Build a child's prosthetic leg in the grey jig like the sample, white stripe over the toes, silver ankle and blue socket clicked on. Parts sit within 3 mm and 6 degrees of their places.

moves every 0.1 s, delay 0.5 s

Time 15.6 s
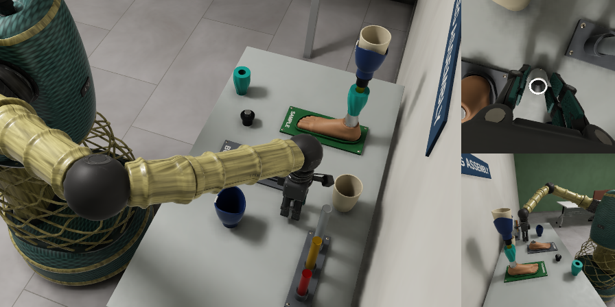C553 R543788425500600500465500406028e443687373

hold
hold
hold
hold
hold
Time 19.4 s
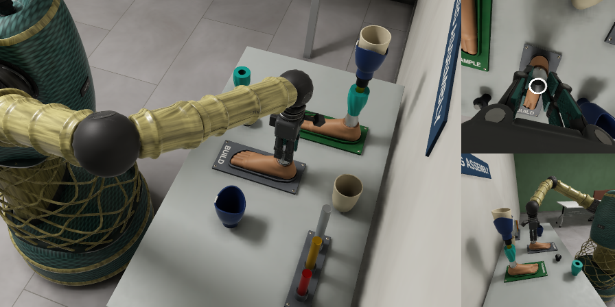C553 R539770458500600500465500407029e449674387

R500506500
R500500500
R500496500
R500493500
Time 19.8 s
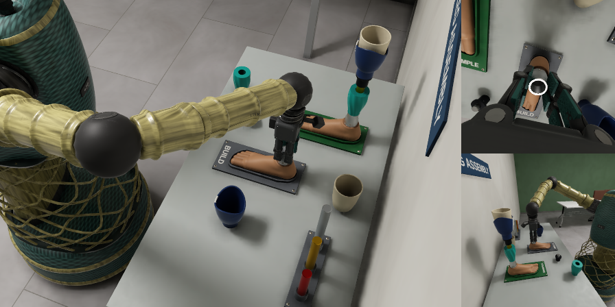C553 R538771458500600500465500406028e449675387

R500493500
hold
hold
R499500500
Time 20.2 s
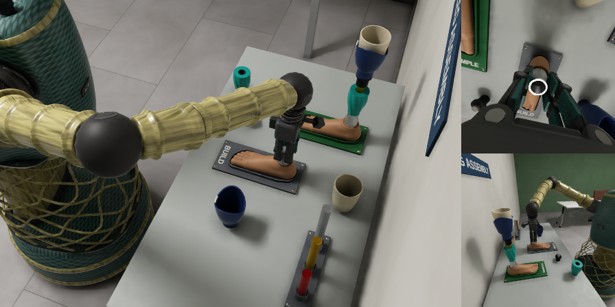C553 R539771458500600500465500406028e449674387

R499502500
R500504500
R500504500
hold
R499500501500500500526
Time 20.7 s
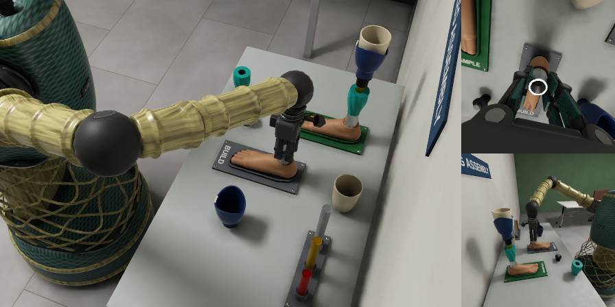C553 R539770458500600500465500406028e448673387

Re501503498
R500500500
hold
hold
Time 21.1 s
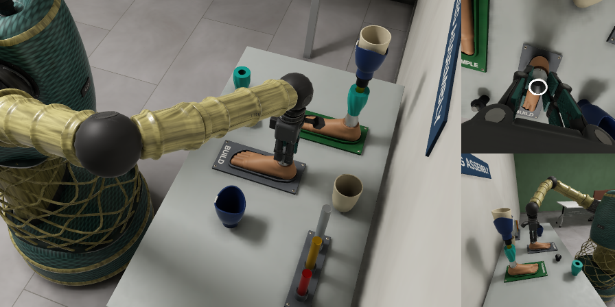C553 R539771458500600500465500406028e449674387

hold
R500486501
R500472498500501500500
R501463489500503500500
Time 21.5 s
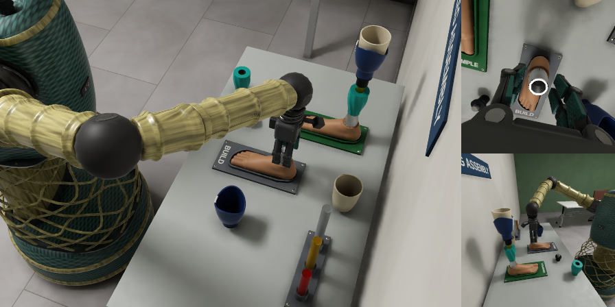C553 R539771457500600500465500406054e449675387

R504460478500506500492e485489491
R506464468500510500500
R506469462500514500500
R506472459500516500500
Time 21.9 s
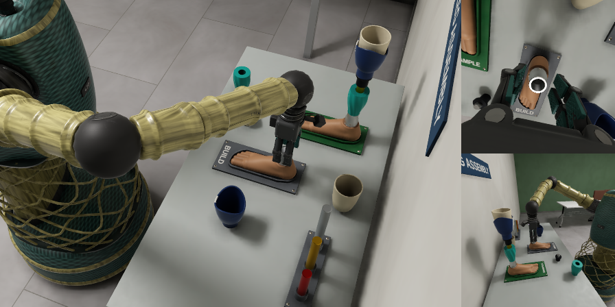C553 R539765457500600500464500407054e447672387

R507475457500517500500e486495489
R507479456499517501500e488498490
R508480455499516500500e489498491
R508481455499516500500
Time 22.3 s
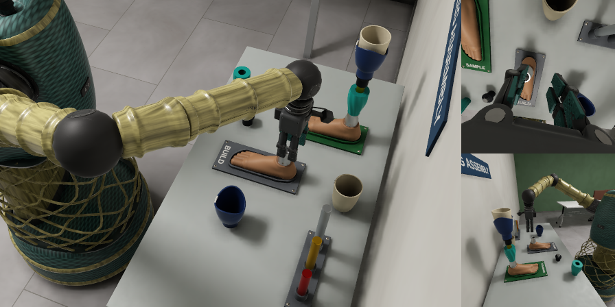C553 R541748442500600500448500415046e440667382

R507484453500517500500
R508488453500516500500
R508491452499516500500e496504493
R508496452499516500500
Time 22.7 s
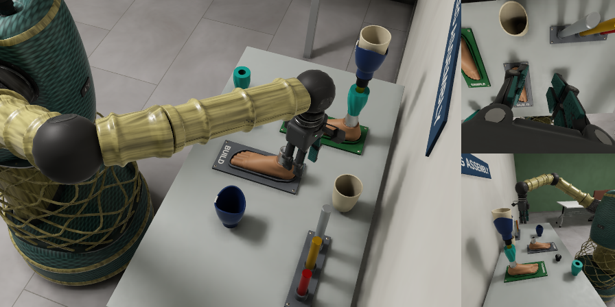C553 R545738422500600500428500431046e434665378

R508503453499516500500
R506515461499513500500
R505525472500508500500
R503526484500504500500
